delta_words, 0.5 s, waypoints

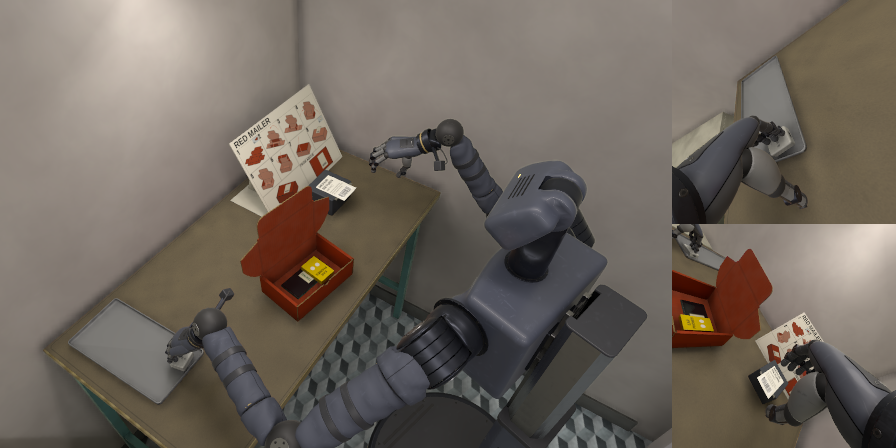R 171 946 1112, -25 95 20, -96 -26 4, 63, tips 15 8 125, 21 86 125, 4 86 125, -12 86 122, -27 88 109. L -325 1152 623, 12 99 -4, 94 -13 -32, 91, tips 15 7 125, 21 -100 126, 4 -98 125, -13 -100 122, -28 -100 104. Base. Camera 2019, 2 73 69, 100 -2 0

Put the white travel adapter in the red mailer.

R left 2 down 1 tipaway 0 close 1t500500500i500499500m500500500r500500500l500500500 L left 17 up 2 away 5 tipaway 0 open 2t500500500m500496501r500500500l500500499 B500500500
